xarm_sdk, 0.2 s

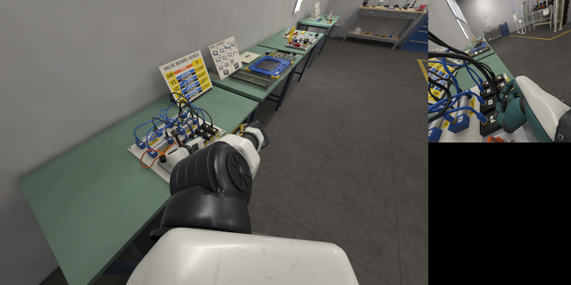R 157 -610 88, 36 -75 -55, -90 -43 1, 0, tips 18 39 105, 19 55 107, 7 45 63, -10 42 56, -22 42 51. Base. Head -85 49. Camera -4 -83 680, 6 -65 -76, -100 -9 0
arm.set_servo_cartesian([157.2, -610.3, 87.6, 179.5, -56.4, -64.1])
arm.set_gripper_position(0)
arm.move_thumb(18.1, 38.6, 105.2)
arm.move_index(19.2, 55.1, 107.4)
arm.move_middle(6.5, 44.6, 63.0)
arm.move_ring(-10.3, 42.0, 56.4)
arm.move_little(-21.8, 41.7, 51.0)
base.move(0.0, 0.0, 0.0)
head.move(-84.9, 48.9)

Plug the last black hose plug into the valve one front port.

arm.set_servo_cartesian([154.0, -610.2, 80.4, 179.9, -55.8, -64.5])
arm.move_thumb(19.8, 55.5, 95.4)
arm.move_index(22.7, 38.2, 96.6)
arm.move_middle(6.5, 44.5, 62.9)
arm.move_ring(-10.3, 43.0, 55.4)
arm.move_little(-21.1, 41.0, 51.6)
